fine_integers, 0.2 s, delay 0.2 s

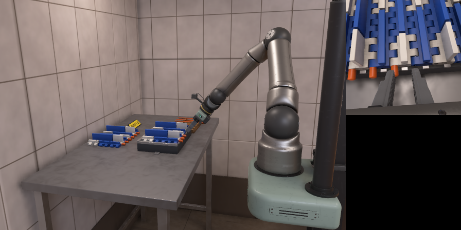R 433 -365 81, 64 -1 -77, -2 -100 0, 24. Base. Camera 149 1017 507, 25 -94 -24, -97 -25 -2
43281,-36509,8138,29454,-277,10682,2444,0,0,0

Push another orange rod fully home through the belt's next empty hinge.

41162,-45755,9145,29429,-424,10667,2444,3,9,0
